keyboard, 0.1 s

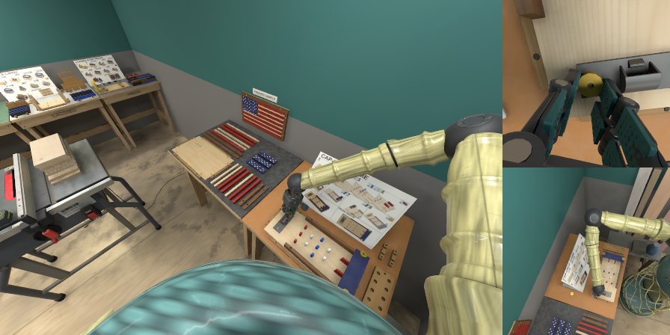R 197 790 448, 0 100 0, -93 0 -37, 25. Base. Camera 1685, 0 72 69, 100 0 0

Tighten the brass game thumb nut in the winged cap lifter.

> d4 s1 e12 x25
